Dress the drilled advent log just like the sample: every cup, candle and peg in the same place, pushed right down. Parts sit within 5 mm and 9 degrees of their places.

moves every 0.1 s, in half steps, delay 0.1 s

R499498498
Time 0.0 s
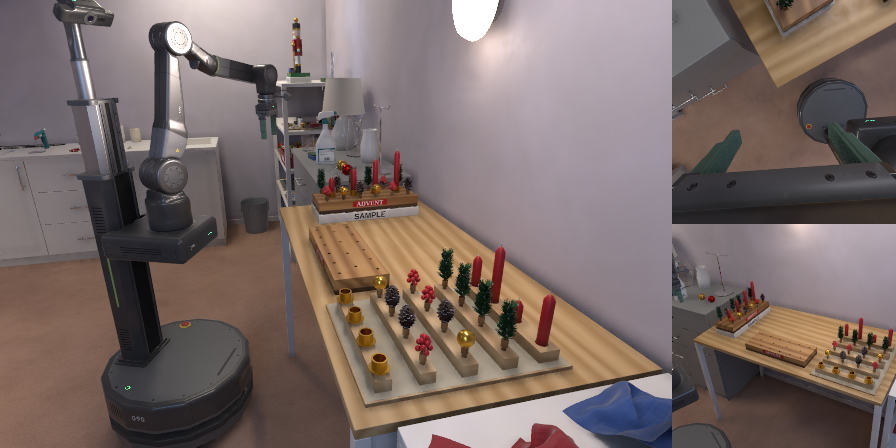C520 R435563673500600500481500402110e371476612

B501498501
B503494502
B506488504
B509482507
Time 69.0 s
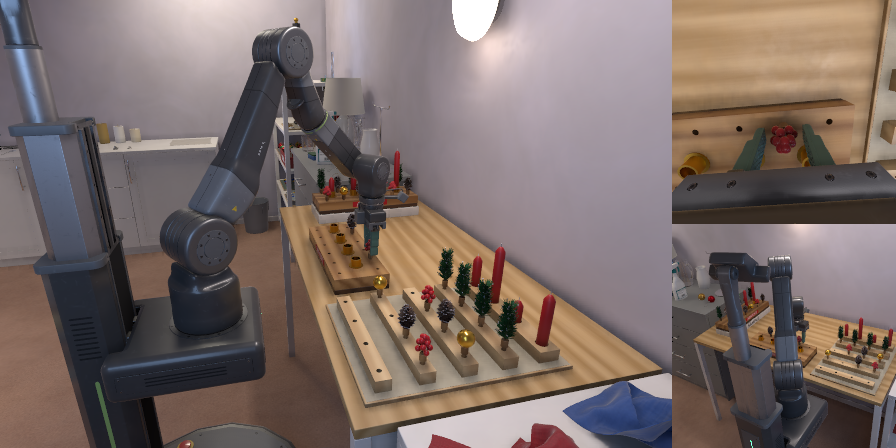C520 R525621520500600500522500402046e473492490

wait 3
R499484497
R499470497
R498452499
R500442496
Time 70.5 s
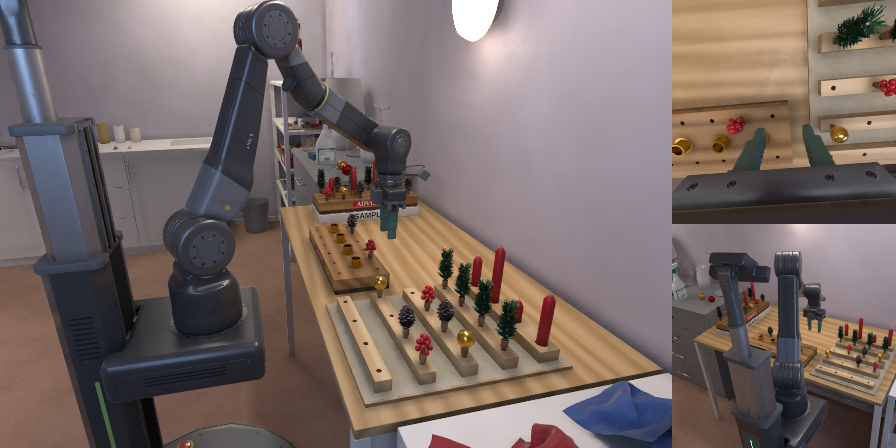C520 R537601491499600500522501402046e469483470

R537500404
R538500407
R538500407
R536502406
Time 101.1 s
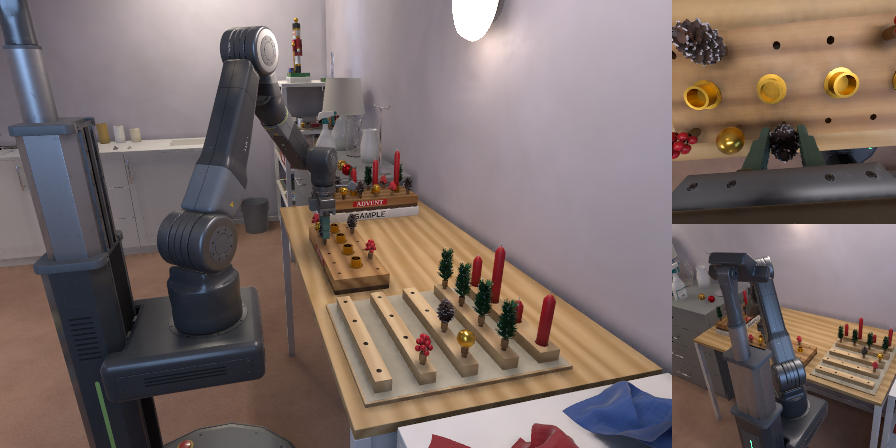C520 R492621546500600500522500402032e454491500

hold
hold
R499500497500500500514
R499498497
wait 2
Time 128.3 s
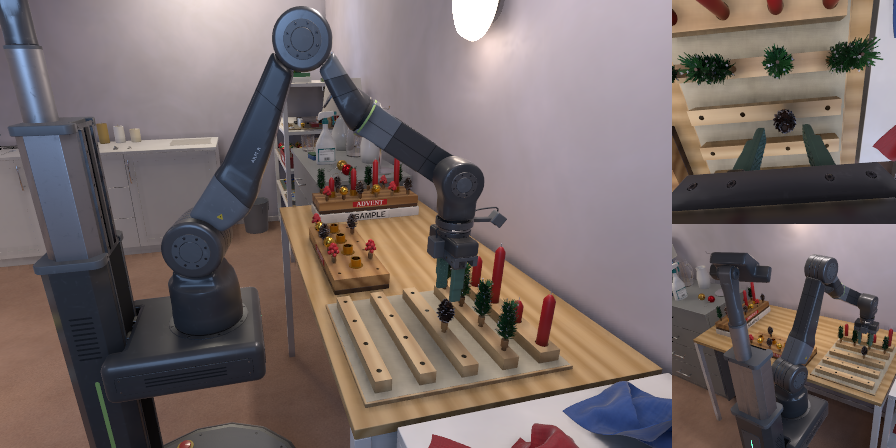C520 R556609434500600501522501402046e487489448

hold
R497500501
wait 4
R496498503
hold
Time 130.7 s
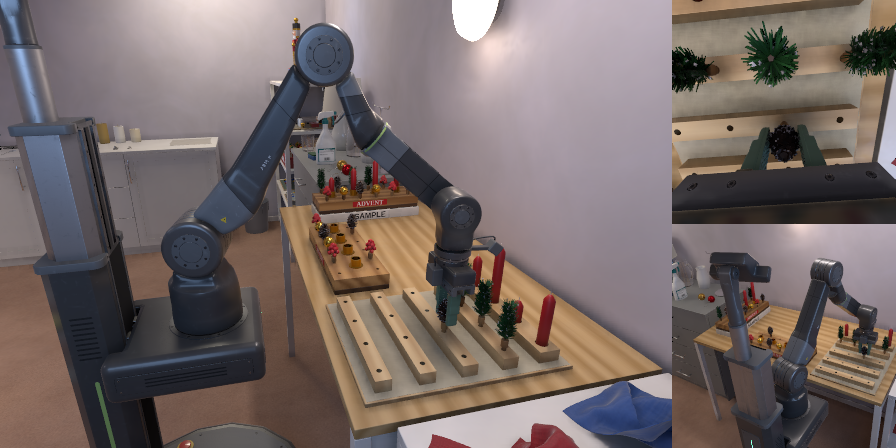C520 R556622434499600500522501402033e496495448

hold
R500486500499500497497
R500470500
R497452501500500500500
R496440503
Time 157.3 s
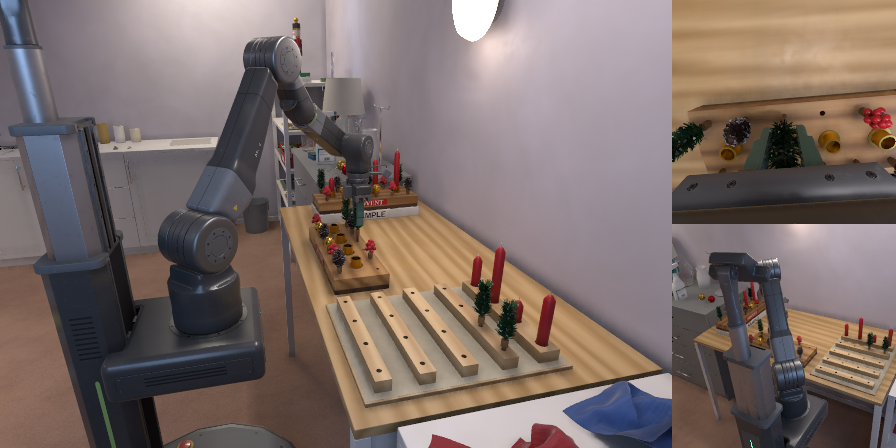C520 R518614552500600500522500402030e467496503

R499520497
hold
R499502497
hold
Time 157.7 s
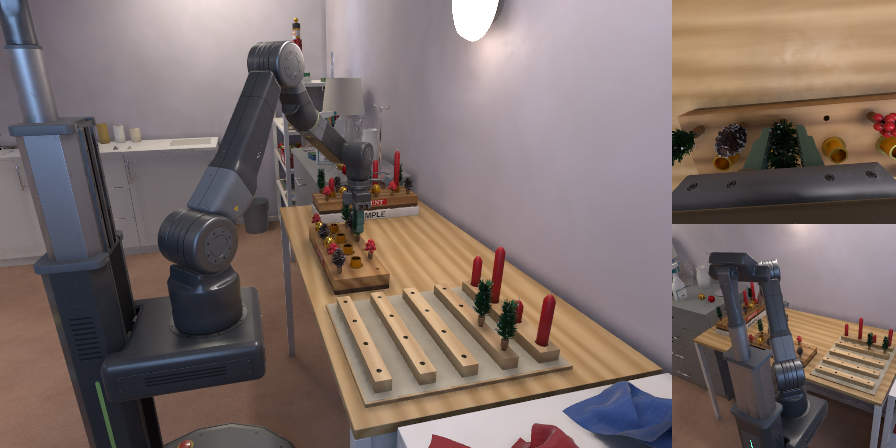C520 R518617552500600500522500402030e468498504

hold
R499500497500500500516
R499498497
hold
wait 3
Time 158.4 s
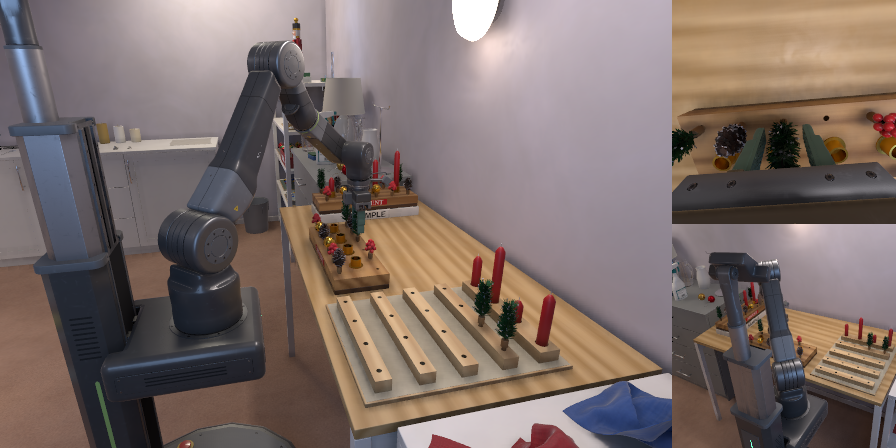C520 R518617552500600500522500402046e468497504

hold
hold
R498482499
R498466499
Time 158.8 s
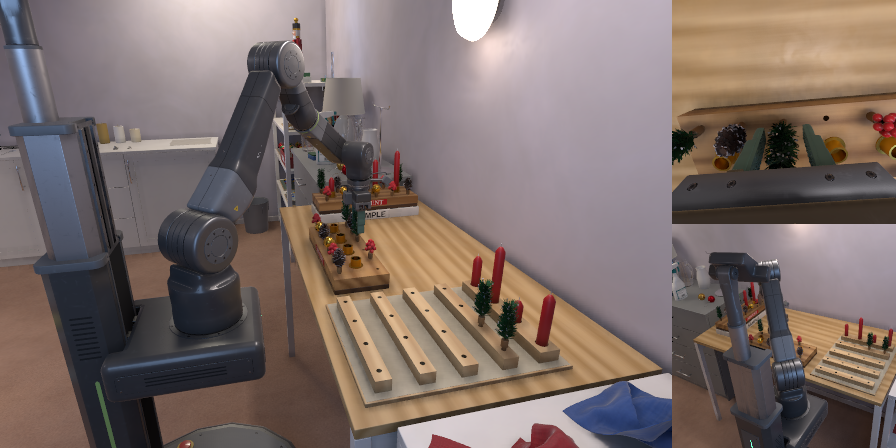C520 R518617552500600500522500402046e467497503

R499448497
R499436497
R500422496
R503416490
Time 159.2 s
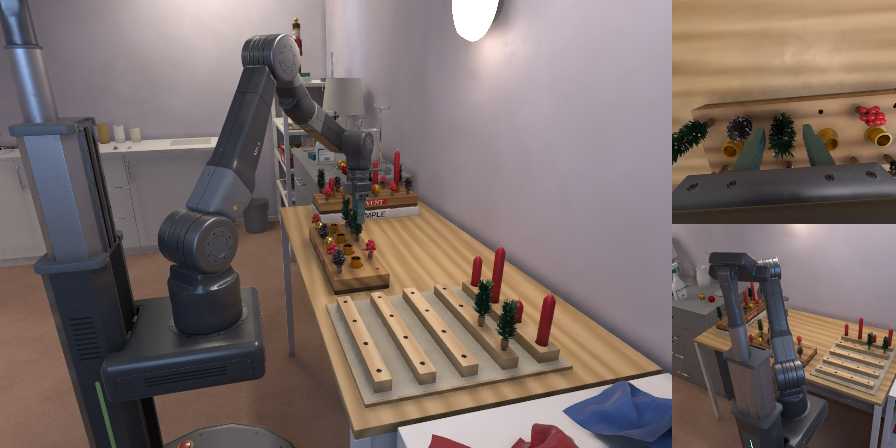C520 R518606552500600500522500402046e464492498

R516422463
R532436436
R543460414
R547482405
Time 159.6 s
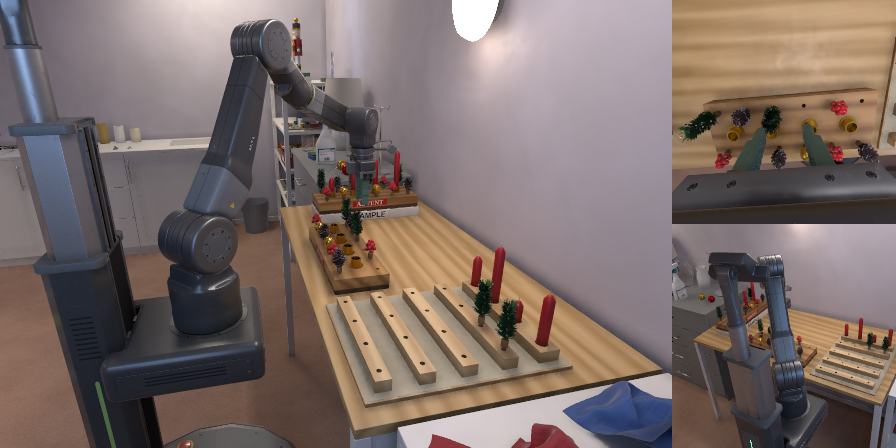C520 R523591543500600501522501402046e462486487

R548496403
R548500403
R549500402
R549498402
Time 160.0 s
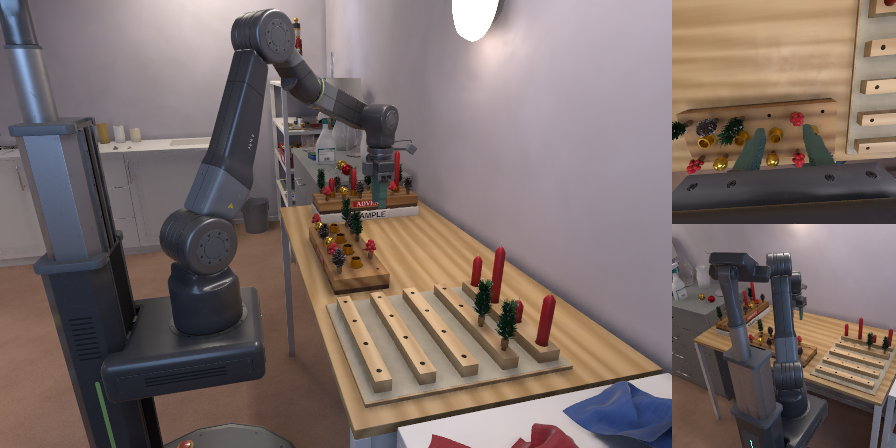C520 R533590522500600501522501402046e466484479

R549498402
R548498403
R548498403
R548500403
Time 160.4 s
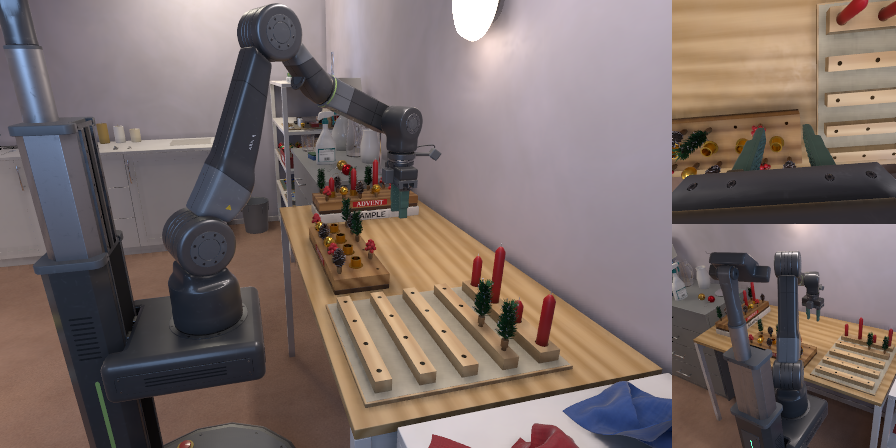C520 R544590502500600501522501402046e471484471

R548500403
R548498403
R548498403
R548500403
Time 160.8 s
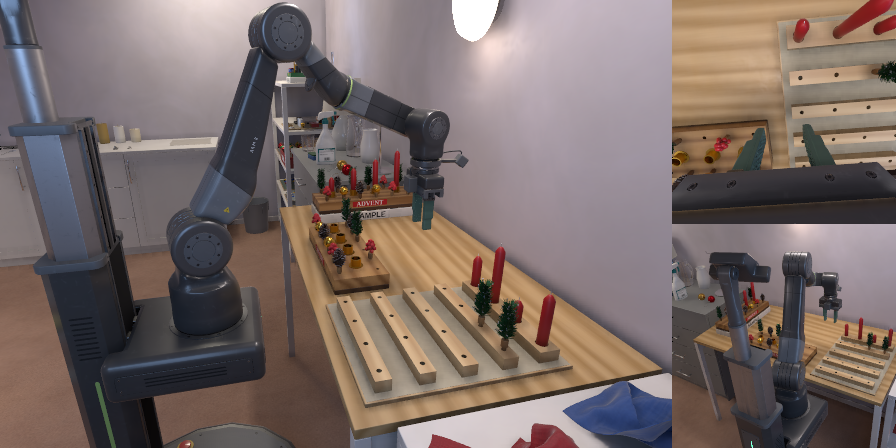C520 R555590481500600501522501402046e477485464

R547500403
R546498404
R547498405
R549500406
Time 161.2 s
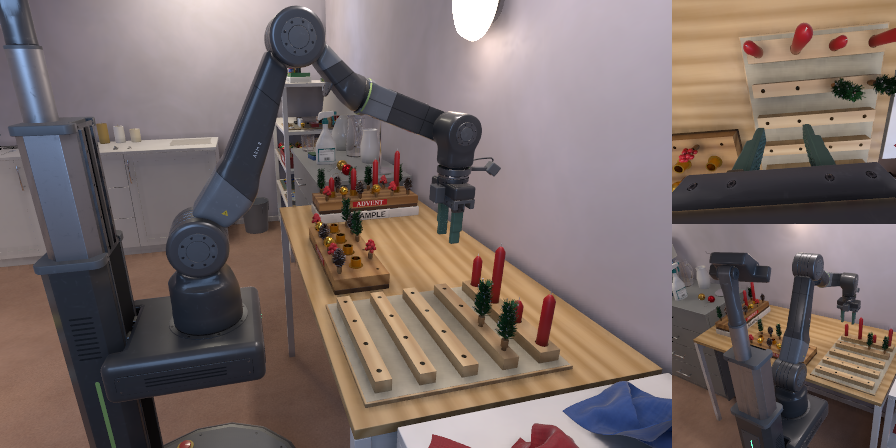C520 R566590461500600501522501402046e485488457

R544510412
R538520425
R529530443
R521536459
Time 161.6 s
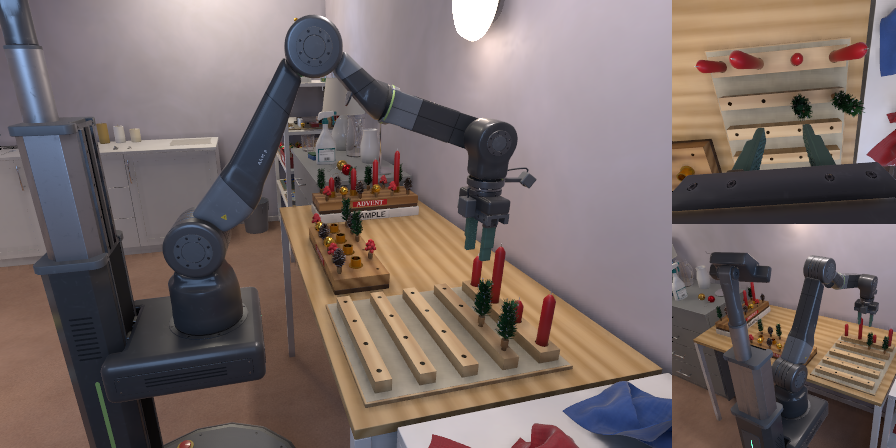C520 R575593443500600501522501402046e493493451

R509534478
R503526490
R498514499
hold
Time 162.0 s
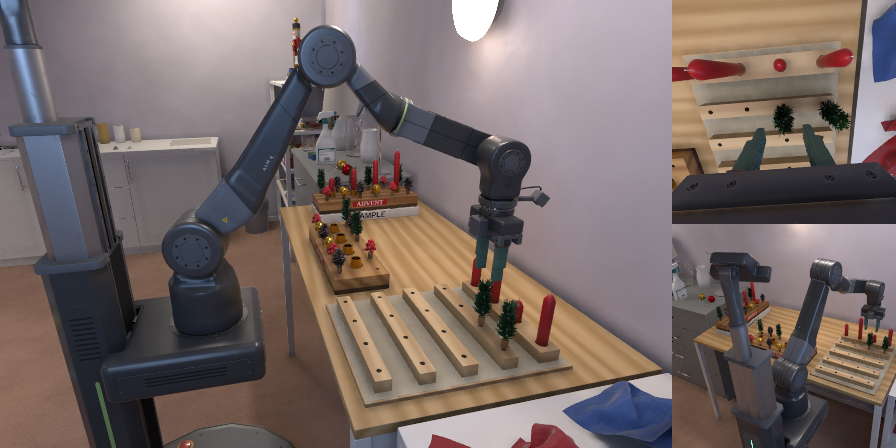C520 R577600438500600501522501402046e497496450

R497498501
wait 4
R498498504
hold
hold
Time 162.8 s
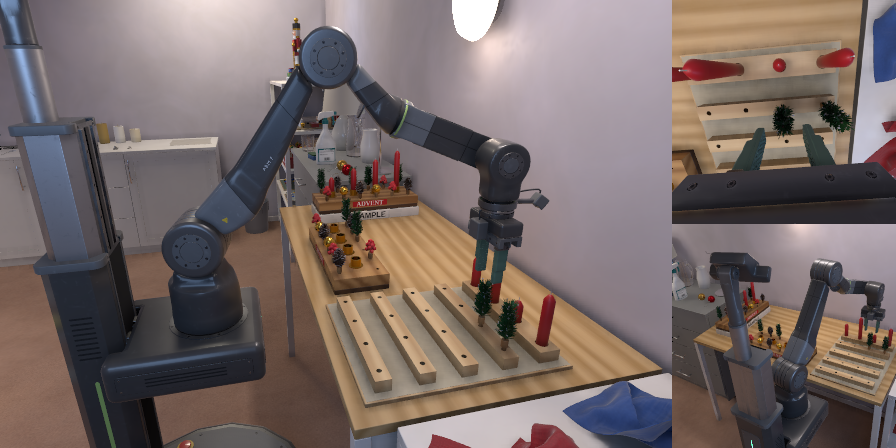C520 R577600439500600500522500402046e497496450

hold
R496514500
R496532500500500500497
R497548501
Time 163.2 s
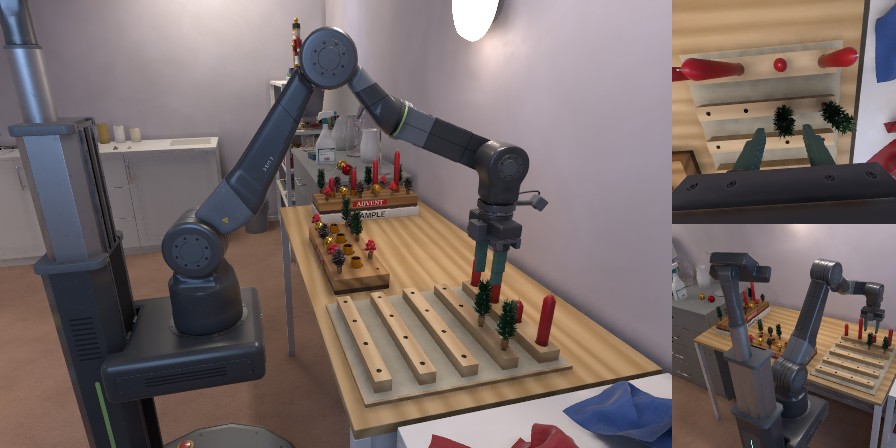C520 R577603439500600500522501402046e498497450

R500556500
R498558499
R497550501
R497536501500500500497
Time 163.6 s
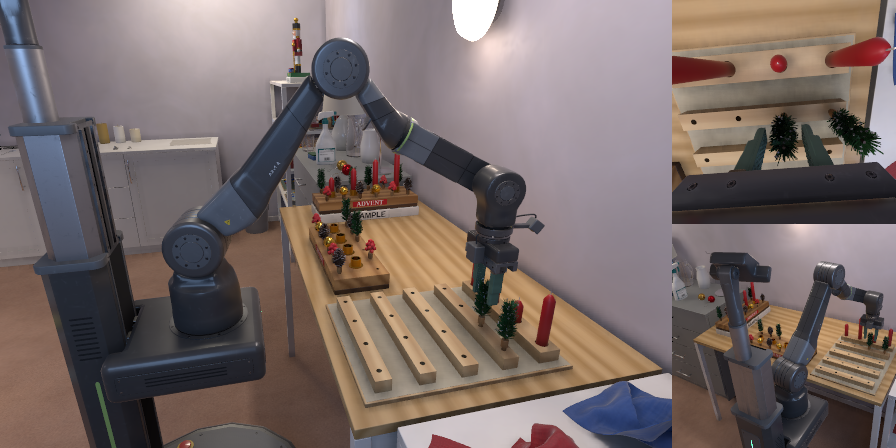C520 R577615439500600500522501402043e503501450

R497524501
R498512499498500499497
hold
R499496502501500498497
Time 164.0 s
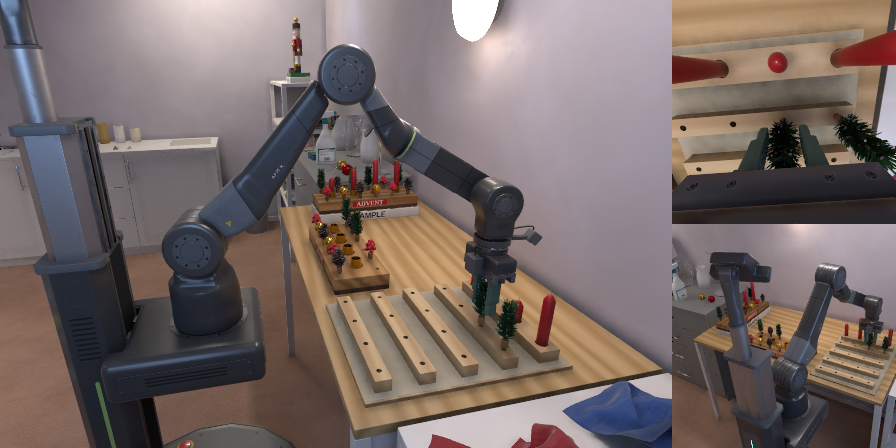C520 R577619439500600500522500402037e505503451

hold
R498498499500500500497
hold
R497498501500500500497
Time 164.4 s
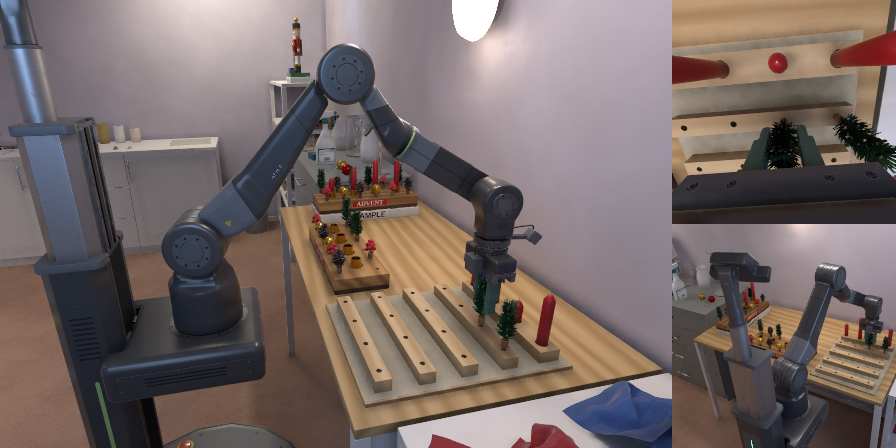C520 R577619439500600500522500402031e505503451

R497486501
R497472501
R498454499
R497442501
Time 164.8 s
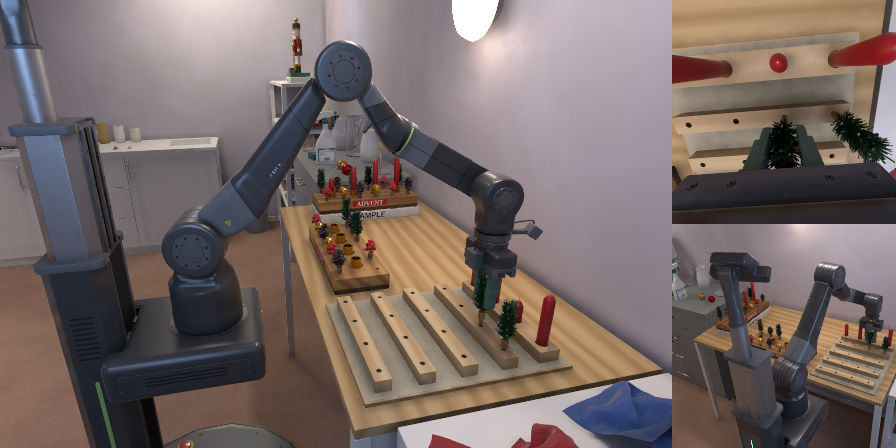C520 R577613439500600500522500402030e502500450

R490432515
R481432533
R467444557
R454462578
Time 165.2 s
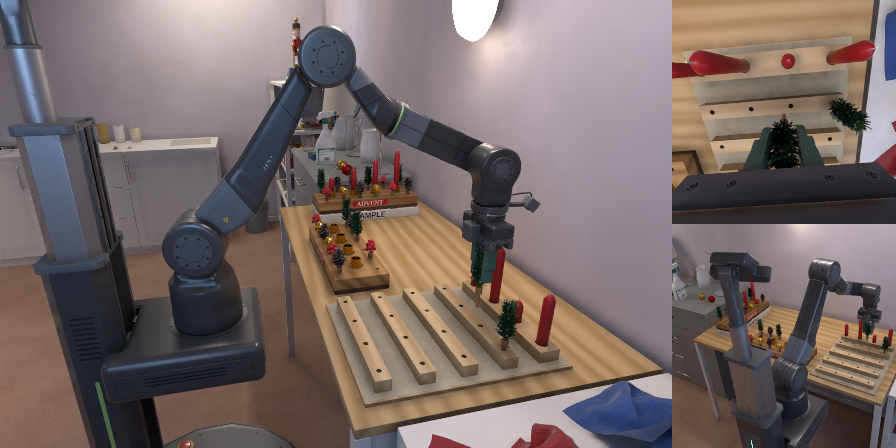C520 R573600445500600500522500402030e494494453

R446478589
R445484591
R445488591
R447488592
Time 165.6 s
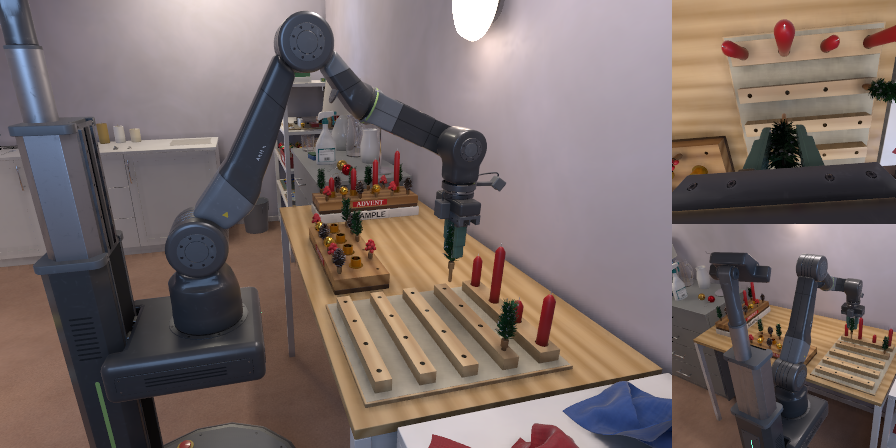C520 R562596465500600500522500402030e484488460

R448486590
R446486589
R445488591
R445488591
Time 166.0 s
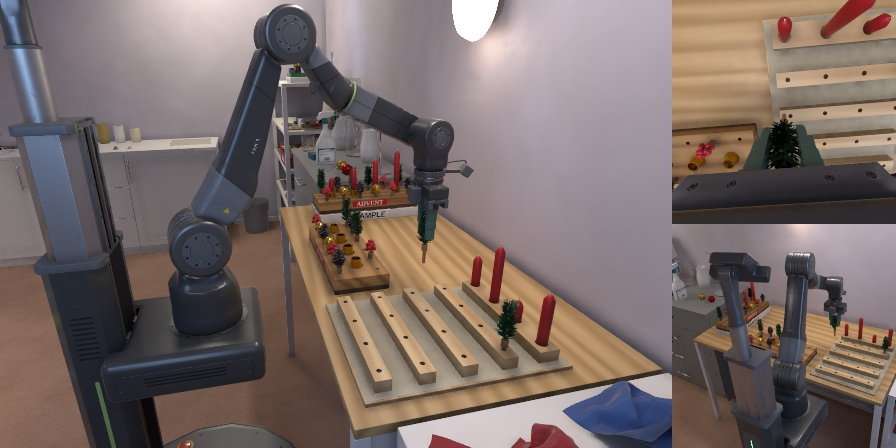C520 R551594485500600500522500402030e475485467

R446488589
R446488589
R446486589
R446486589
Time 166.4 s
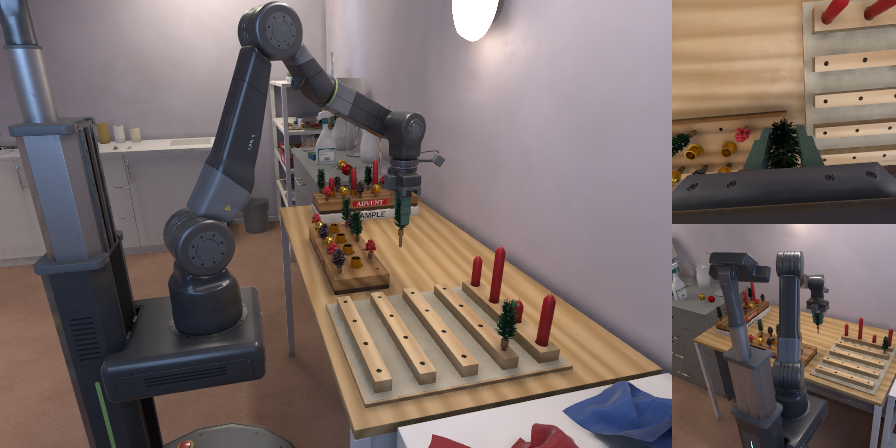C520 R540591504500600500522500402030e468483473

R446488589
R446490589
R448500590
R449512589
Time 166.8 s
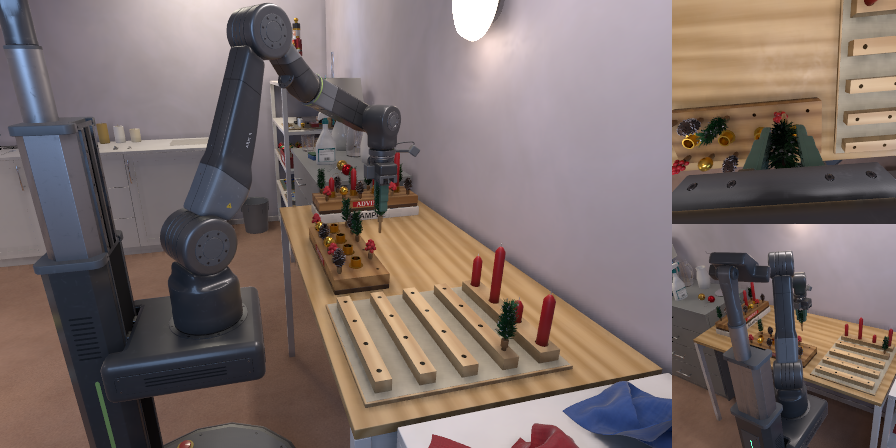C520 R528590524500600500522500402030e463483479

R457532572
R467550553
R481560529
R493558510
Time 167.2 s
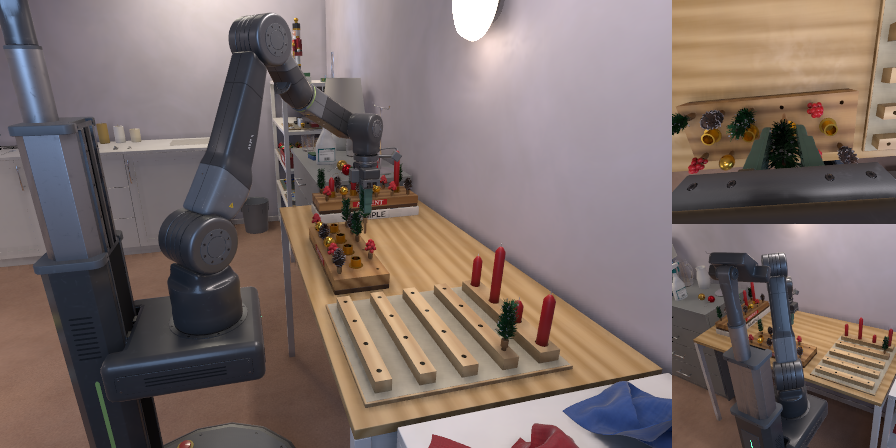C520 R521600536500600500522500402030e463487488

R498546499
R499532497
R499516497
hold
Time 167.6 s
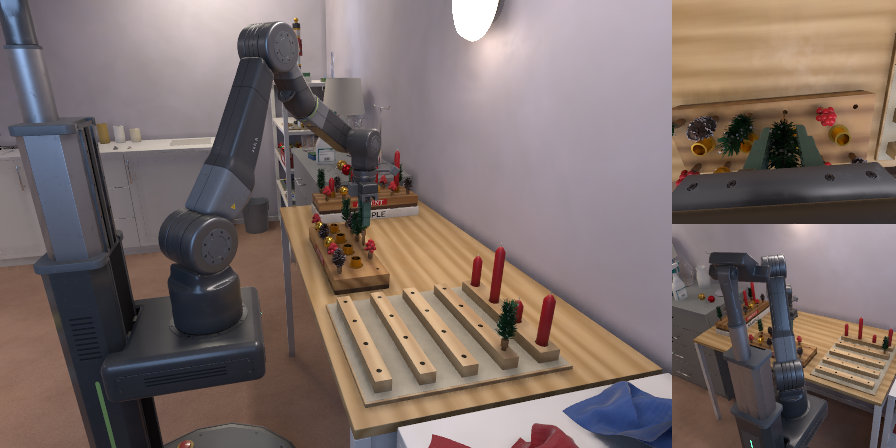C520 R521607537500600500522500402030e466490492

hold
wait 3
R498498495
hold
hold
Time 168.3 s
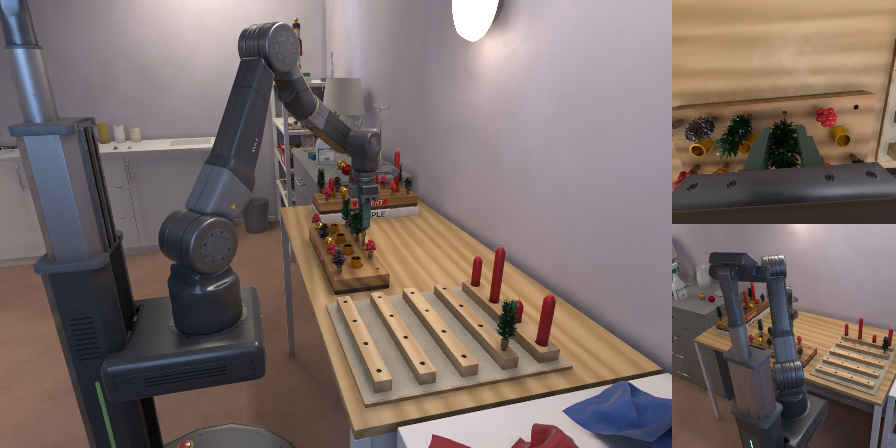C520 R521608536500600500522500402030e466489491

hold
R501504498
R501510498
R499518497
R499522497
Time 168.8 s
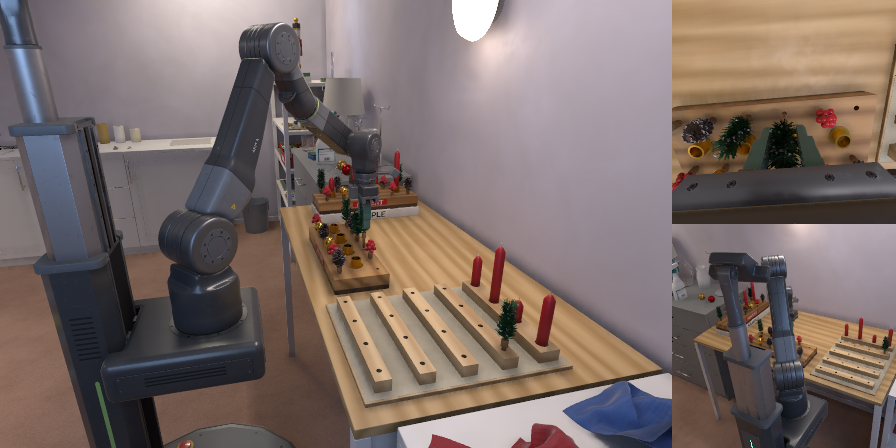C520 R521609536500600500522500402030e467490492

R499528497
R499532497
R498528499
R498520499
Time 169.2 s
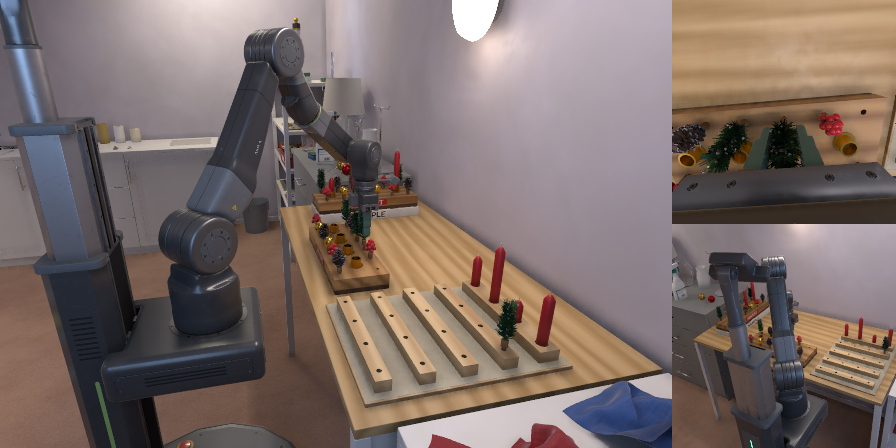C520 R522616536500600500522500402030e469493495

hold
hold
hold
R499498497500500500516
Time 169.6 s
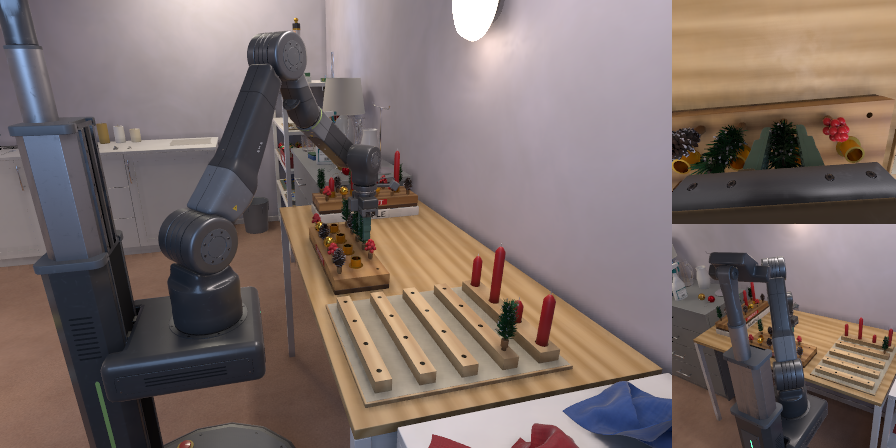C520 R521617536500600500522500402030e469493496

hold
R499496497
hold
hold
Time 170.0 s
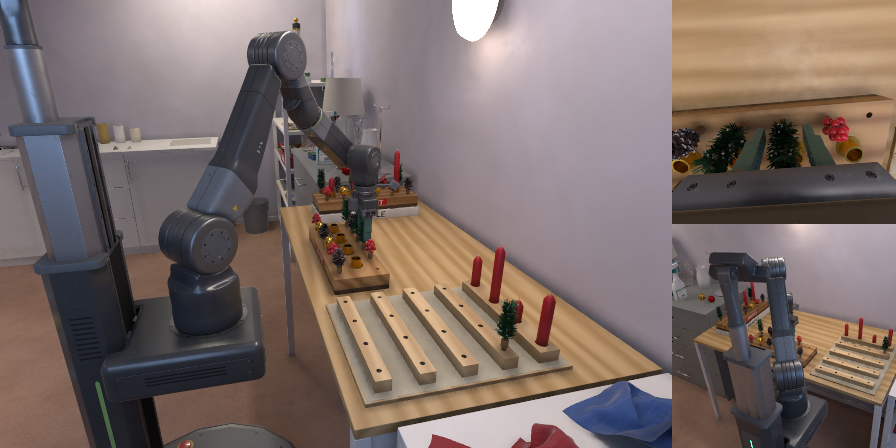C520 R521617536500600500522500402046e469493496

hold
hold
hold
R499484497
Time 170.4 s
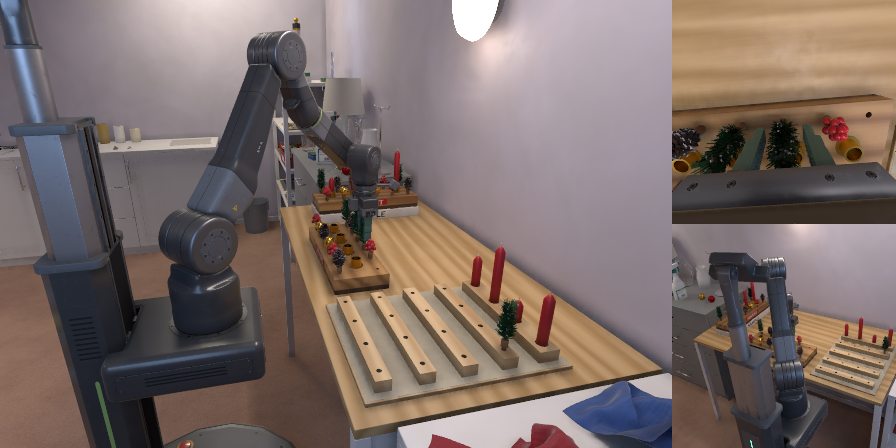C520 R521617536500600500522500402046e469493496

R499466497
R499448497
R497434496
R500422496
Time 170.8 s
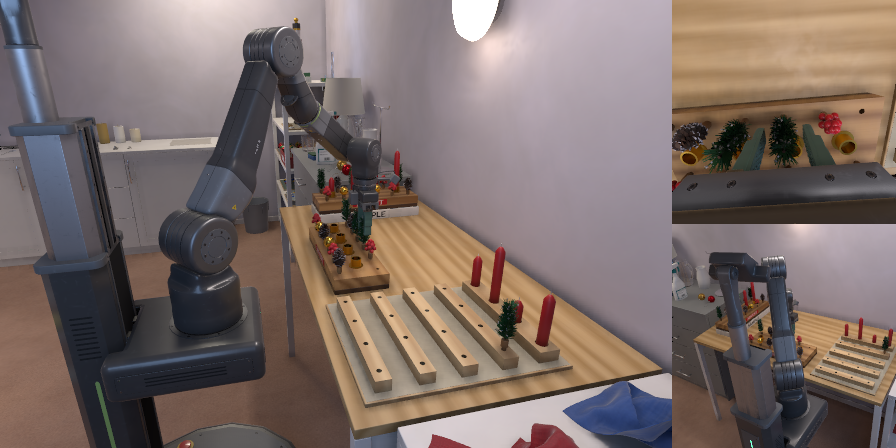C520 R522609536500600500522500402046e466489491

R504414487
R518422460
R533438429
R545464411
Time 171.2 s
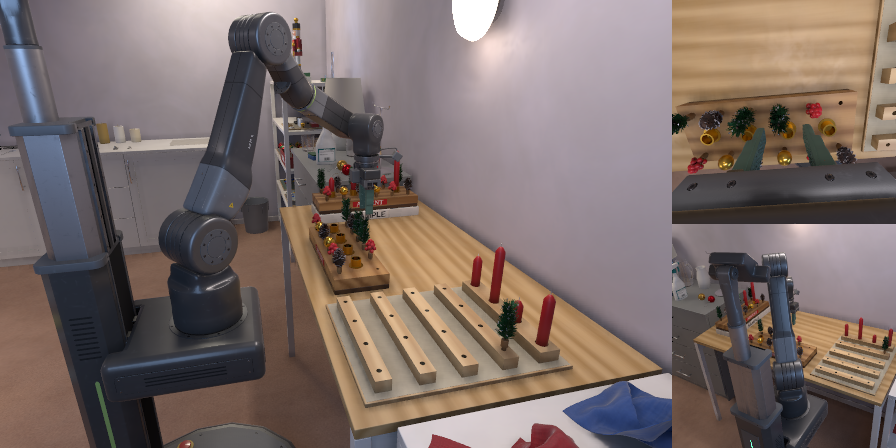C520 R524593531500600500522500402046e462484481

R548486403
R550496400
R548498399
R548500399
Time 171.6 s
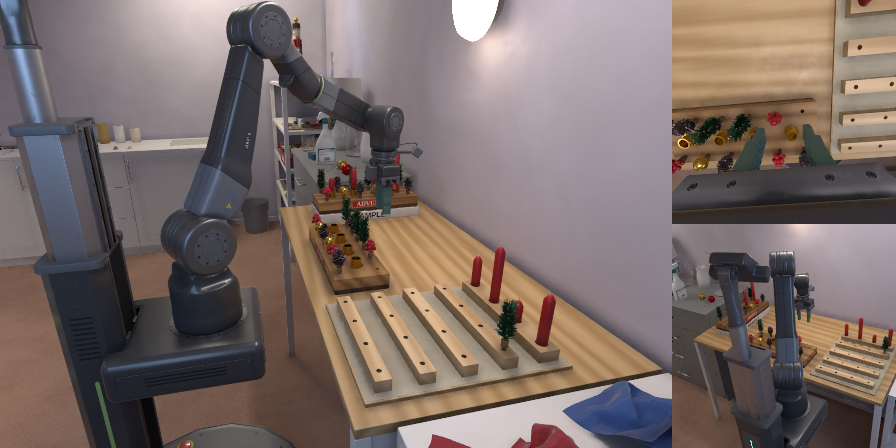C520 R535590510500600500522501402046e465482473

R550500400
R550500400
R547498401
R547498401
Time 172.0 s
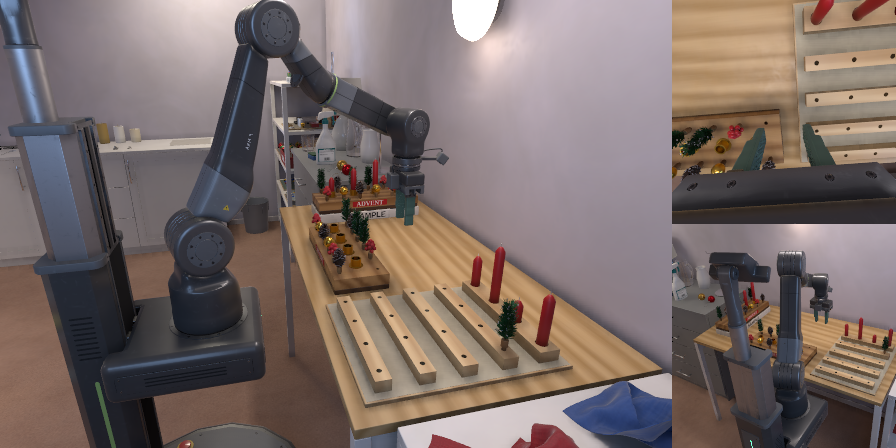C520 R546590489500600501522501403046e471483466

R547500401
R549500402
R549500402
R549498402
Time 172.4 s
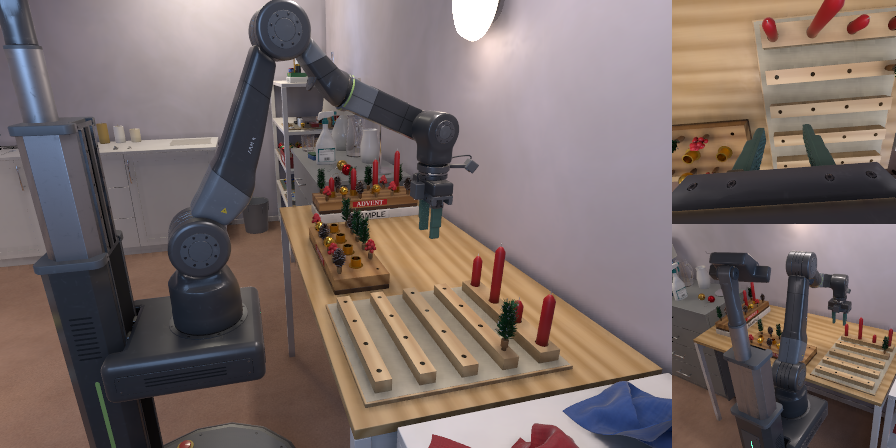C520 R556590468500600501522501403046e478485459

R547498401
R547498401
R547500401
R549500402
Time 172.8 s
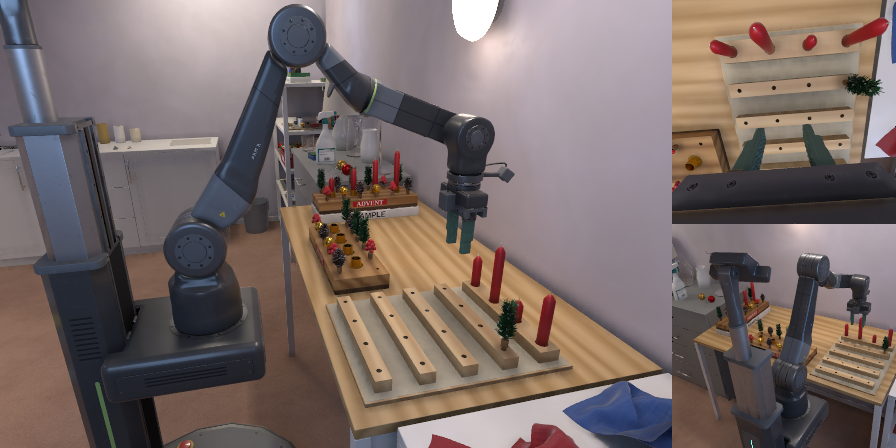C520 R567590446500600501522501403046e487489452

R548500403
R543508410
R537520422
R530530441
